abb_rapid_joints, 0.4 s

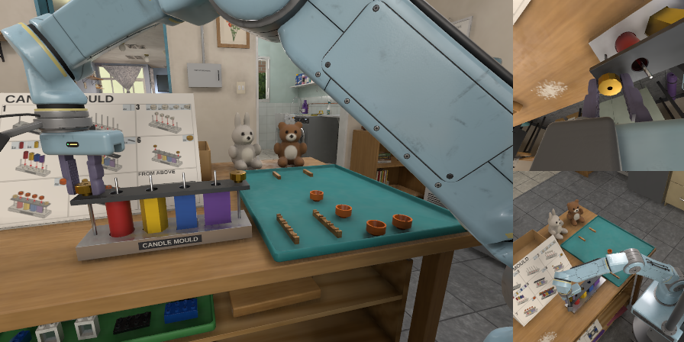R joints -58 41 -5 63 -23 91 44, 408 509 111, -1 0 -100, -31 -95 0, 29. Torso joints 350. Base. Camera -26 321 232, 94 -23 -25, -24 -97 -1
MoveAbsJ [-57.9,40.7,-4.8,63.3,-23.2,91.0,44.5], vmax, fine, tool0;
g_MoveTo 29.0;
Set_torso [349.6];
Set_base [0.0,0.0,0.0];

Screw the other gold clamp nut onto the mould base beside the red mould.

MoveAbsJ [-63.0,41.2,-17.3,64.0,-15.1,91.1,89.9], vmax, fine, tool0;
g_MoveTo 22.3;
Set_base [0.0,-0.2,0.0];
